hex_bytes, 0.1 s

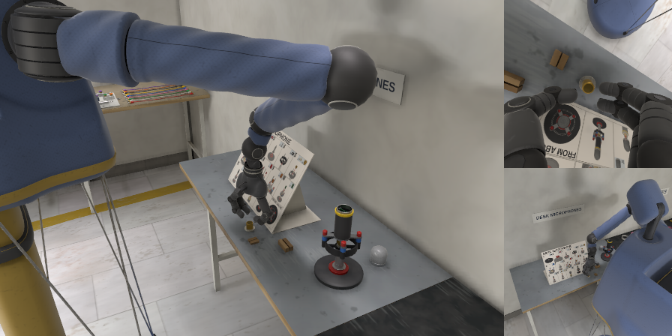R -25 751 1115, -8 100 6, -76 -9 64, 31, tips 0 -28 158, 15 26 160, -15 26 160. Base. Camera 797, -1 45 89, 100 3 0

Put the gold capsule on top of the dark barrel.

8077FB82F800800800CBD800800800800800800800800800800800800
